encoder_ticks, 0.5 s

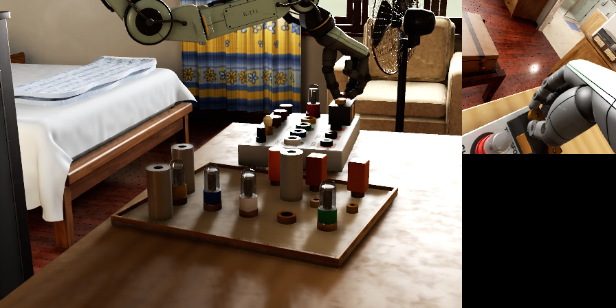R joints -28 30 73 6 -67 -9, 680 355 113, 0 0 -100, 81 58 0, 15, tips 18 39 148, 31 73 150, 8 73 149, -13 51 68. Torso joints 737. Camera 911 -1252 433, -29 91 -28, 95 30 -2
1735,2392,2882,2111,1286,1951,15,18,39,148,31,73,150,8,73,149,-13,51,68,737

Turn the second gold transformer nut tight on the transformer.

1648,2402,2861,1804,1229,2458,0,23,55,143,30,66,147,8,67,147,-13,52,68,737
